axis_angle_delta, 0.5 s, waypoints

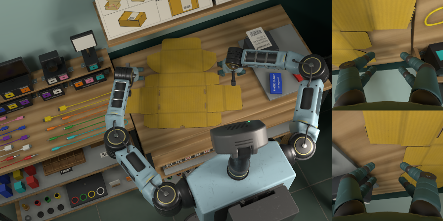R 571 -241 888, 32 -13 -94, 37 93 0, 51, tips 19 -34 131, 19 34 131, -19 34 131, -19 -34 131. L 730 162 892, 52 -21 -83, 38 93 0, 52, tips 19 34 131, 19 -34 131, -19 -34 131, -19 34 131. Base. Camera -340 291 2504, 46 -11 -88, -37 -93 -8

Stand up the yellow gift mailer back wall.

right position: -0.4 0.1 -2.5; gripper: 4.0; thumb: 0.0 0.6 0.0; index: 0.0 -0.6 0.0; middle: 0.0 -0.6 0.0; ring: 0.0 0.6 0.0
left position: -0.3 0.1 -2.5; gripper: 2.4; thumb: 0.0 -1.5 0.0; index: 0.0 1.5 0.0; middle: 0.0 1.5 0.0; ring: 0.0 -1.5 0.0
